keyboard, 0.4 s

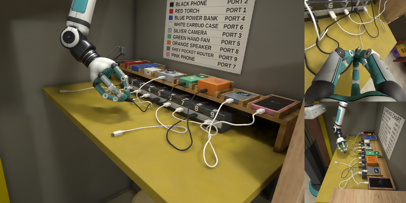R -80 222 661, 71 65 -28, -54 23 -81, 8, tips 0 -13 145, 9 -3 144, 7 9 145, -5 11 145, -10 -5 144. Base. Camera 300, 2 34 94, 100 -5 0

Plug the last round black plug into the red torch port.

> a16 r1 w29 i1 q16 j1 x8
